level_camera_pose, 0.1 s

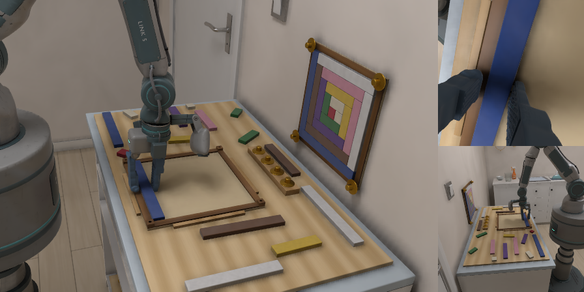R -124 614 890, -6 100 -2, 93 6 37, 34. Base. Camera 1446, 3 49 87, 100 -6 0
R469653472494600498593506537034 B500500500

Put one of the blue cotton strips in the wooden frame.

R470652473494600498593506537034
